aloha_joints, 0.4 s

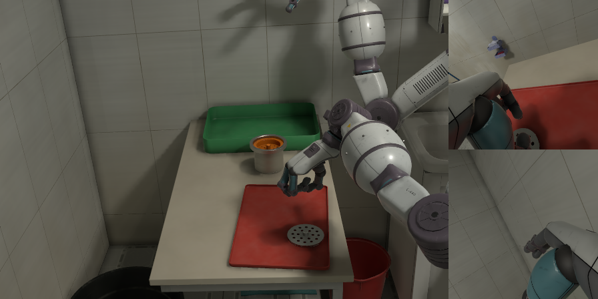R joints 52 -2 25 126 14 -90 40, 704 -336 534, 74 53 -42, 66 -70 28, 119, tips 21 -14 152, 30 130 154, 6 130 155. L joints 55 45 -64 124 20 -102 98, 591 158 111, 8 -6 -100, -83 -56 -3, 14, tips 24 -34 134, 26 -83 135, 9 -54 93. Torso joints 554. Camera 480 1486 947, 21 -86 -46, -98 -20 -7
[0.966, 0.779, -1.123, 2.165, 0.354, -1.776, 1.706, 0.12, 0.024, -0.034, 0.134, 0.026, -0.083, 0.135, 0.009, -0.054, 0.093, 0.909, -0.029, 0.445, 2.207, 0.247, -1.578, 0.694, 1.00, 0.021, -0.014, 0.152, 0.030, 0.130, 0.154, 0.006, 0.130, 0.155, 0.554]

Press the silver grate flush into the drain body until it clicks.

[0.913, 0.893, -1.155, 2.164, 0.335, -1.688, 1.650, 0.10, 0.024, -0.037, 0.132, 0.026, -0.076, 0.134, 0.009, -0.054, 0.092, 0.912, -0.028, 0.445, 2.205, 0.246, -1.578, 0.695, 1.00, 0.021, -0.014, 0.152, 0.030, 0.130, 0.154, 0.006, 0.130, 0.155, 0.554]
